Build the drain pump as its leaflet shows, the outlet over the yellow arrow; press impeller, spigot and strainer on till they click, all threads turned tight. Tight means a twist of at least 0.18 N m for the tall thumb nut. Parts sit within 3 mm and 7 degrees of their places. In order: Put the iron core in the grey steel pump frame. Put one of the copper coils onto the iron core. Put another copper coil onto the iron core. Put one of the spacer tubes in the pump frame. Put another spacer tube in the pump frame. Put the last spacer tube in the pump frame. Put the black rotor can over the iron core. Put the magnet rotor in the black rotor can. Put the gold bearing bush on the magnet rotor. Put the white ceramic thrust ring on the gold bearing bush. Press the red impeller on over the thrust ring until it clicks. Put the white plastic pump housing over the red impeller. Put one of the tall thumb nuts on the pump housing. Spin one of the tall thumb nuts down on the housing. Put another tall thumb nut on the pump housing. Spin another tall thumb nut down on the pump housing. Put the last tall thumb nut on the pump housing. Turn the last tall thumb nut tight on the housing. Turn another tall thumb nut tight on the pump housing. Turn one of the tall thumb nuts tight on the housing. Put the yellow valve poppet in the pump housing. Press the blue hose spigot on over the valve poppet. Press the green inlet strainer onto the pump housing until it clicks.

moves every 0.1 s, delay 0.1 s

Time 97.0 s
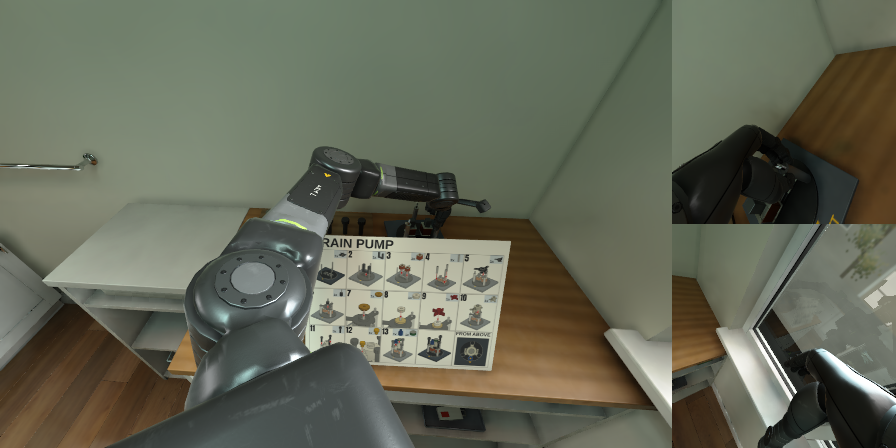C541 R624544227500600500591500542096t515488623i521606624m504606625r487607622l472604602e601536148 L581638408501600504453504412006t515464624i524442625m506445625r490457556l478458551e498566360 E565541

Lt500501500i500499500m500499500
Lt500502500i500498500m500498500
Lt500502500i500498500m500497500
Lt500503500i500497500m500497500
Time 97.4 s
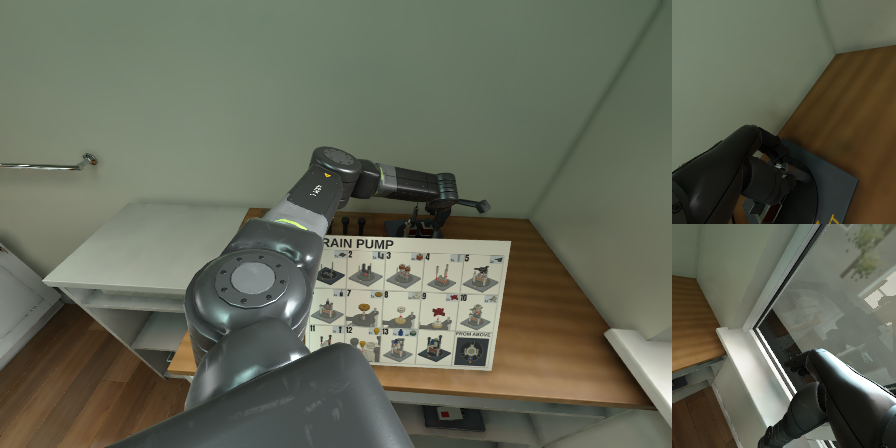C541 R624544227500600500591500542096t515488623i521606624m504606625r487607622l472604602e601536148 L581638408501600504453503412011t515467624i524439625m506443625r490457556l478458551e498566360 E565541

Lt500507500i500493500m500490500r500501504l500500502
Lt500505500i500495500l500501503
L499498499r500502507l501503504
Lm500498500r500500504l501502505
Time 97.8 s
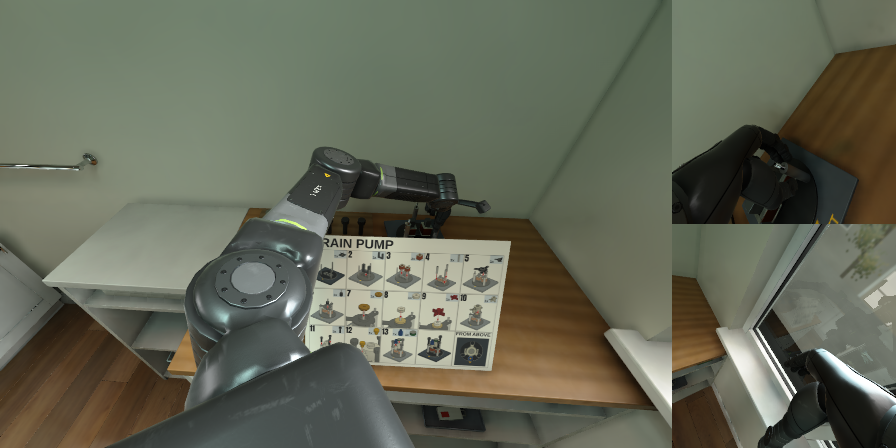C541 R624544227500600500591500542096t515488623i521606624m504606625r487607622l472604602e601536148 L581638408501600504453503412024t515473624i524434625m506433625r490458560l478460554e497566360 E565541

L499493499r500499503l500500503
L499483499r500500502l500500503
L500473499
L499469499
